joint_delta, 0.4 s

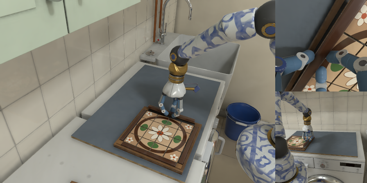R joints -31 34 -39 107 35 51 -116, 505 30 54, 0 10 -99, 2 99 10, 20, tips 0 -20 147, 15 9 146, -15 8 146. Torso joints 518. Base. Camera 307 768 651, 36 -75 -55, -90 -44 2

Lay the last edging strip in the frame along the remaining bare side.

R508513505485498518499485t500505498i498497499m501497499 B500500500
